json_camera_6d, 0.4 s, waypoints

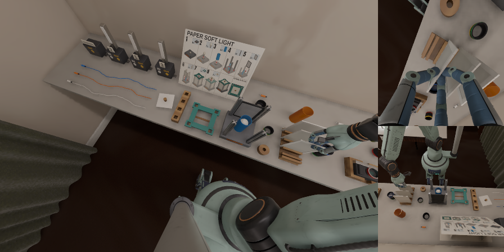R 557 79 558, 1 37 93, 36 -87 34, 4, tips 0 -12 147, 8 5 146, -6 5 147. Base. Camera 702, 0 -36 -93
{"arm": {"position": [0.557, 0.079, 0.558], "rotation": [-0.933, -0.331, 0.141, 0.360, -0.868, 0.342], "gripper": 0.004, "thumb": [0.000, -0.012, 0.147], "index": [0.008, 0.005, 0.146], "middle": [-0.006, 0.005, 0.147]}, "base": [0.000, 0.000, 0.000]}

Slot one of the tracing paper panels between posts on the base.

{"arm": {"position": [0.556, 0.070, 0.533], "rotation": [-0.936, -0.324, 0.138, 0.352, -0.871, 0.344], "gripper": 0.000, "thumb": [0.000, 0.001, 0.141], "index": [-0.005, -0.003, 0.139], "middle": [0.007, -0.004, 0.138]}, "base": [0.000, 0.000, 0.000]}
